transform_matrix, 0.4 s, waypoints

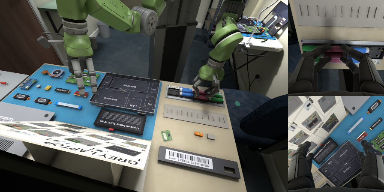R 333 -518 1027, 17 -21 -96, -94 -34 -9, 126, tips 18 -74 147, 18 74 147, -18 74 147, -18 -74 147. L 365 -22 866, 8 -3 -100, -43 -90 -1, 24, tips 18 20 147, 18 -20 147, -18 -20 147, -18 20 147. Base. Camera 710 -392 1337, -63 15 -76, 23 97 1
right matrix: 0.309 -0.936 0.170 0.333 -0.916 -0.341 -0.212 -0.518 0.257 -0.090 -0.962 1.027; gripper: 0.126; thumb: 0.018 -0.074 0.147; index: 0.018 0.074 0.147; middle: -0.018 0.074 0.147; ring: -0.018 -0.074 0.147
left matrix: 0.901 -0.426 0.076 0.365 -0.425 -0.904 -0.030 -0.022 0.082 -0.006 -0.997 0.866; gripper: 0.024; thumb: 0.018 0.020 0.147; index: 0.018 -0.020 0.147; middle: -0.018 -0.020 0.147; ring: -0.018 0.020 0.147
base: 0.000 0.000 0.000

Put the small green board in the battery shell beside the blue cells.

left matrix: 0.900 -0.428 0.082 0.364 -0.426 -0.904 -0.033 -0.022 0.089 -0.005 -0.996 0.875; gripper: 0.025; thumb: 0.018 0.021 0.147; index: 0.018 -0.021 0.146; ring: -0.018 0.020 0.146
